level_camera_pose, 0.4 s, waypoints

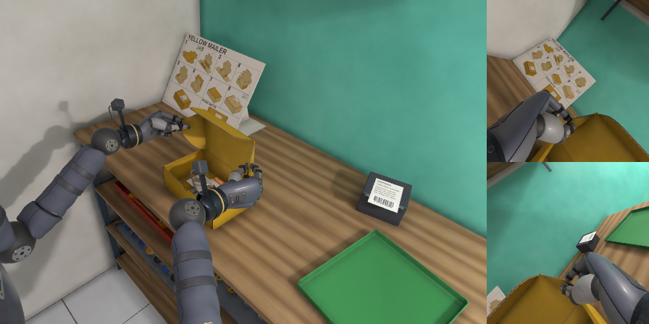R 44 510 637, 12 15 98, 99 0 -12, 0, tips 16 41 123, 17 54 125, 7 45 63, -10 43 56, -22 42 51. L -137 510 822, 98 15 9, 9 0 -100, 0, tips 16 -39 124, 17 -52 125, 6 -45 63, -10 -43 56, -22 -42 51. Base. Camera 1501, 4 61 79, 100 -6 0
R511627409512515598599500488000t500500500i500500500m500500500r500500500l500500500 L466628455598515509509500400000t500500500i500500500m500500500r500500500l500500500 B500500500

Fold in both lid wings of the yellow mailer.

R501630412532515594595500468000t500510497i502486494 L468630446595515529529500404000t501489496i503515494
